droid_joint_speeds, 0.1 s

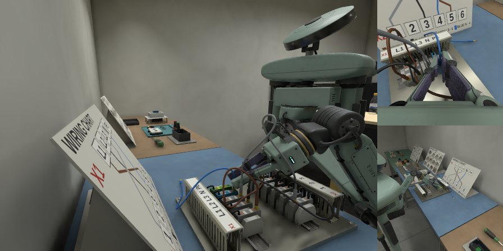R joints -69 57 46 122 92 86 9, 714 34 89, 56 -62 -55, -74 -67 -1, 6. Torso joints 555. Base. Camera 1086 265 307, -67 -72 -19, -73 68 -2

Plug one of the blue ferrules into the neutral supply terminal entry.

[-0.03, -0.04, 0.02, 0.01, 0.01, 0.00, 0.03, 1.00, -0.001, 0.000, 0.000, 0.00]
